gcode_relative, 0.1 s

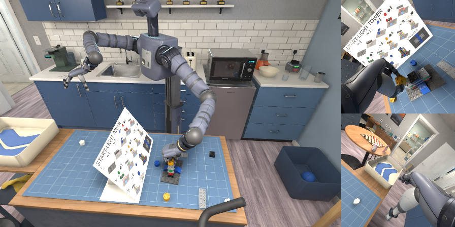R 589 -2 371, 19 -11 -98, 85 -49 21, 96, tips 15 -12 123, 21 106 124, 4 106 125, -13 107 122, -28 104 102. L 350 595 139, 0 0 -100, -65 76 0, 14, tips 14 -27 124, 15 -66 125, 7 -45 63, -10 -43 56, -22 -42 51. Base. Camera 678 1050 819, -48 -66 -57, -81 59 -1

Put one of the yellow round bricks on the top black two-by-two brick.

T2 G91 G1 X0.1 Y0.1 Z-5.8 A0.0 B0.0 C0.4 S0.3
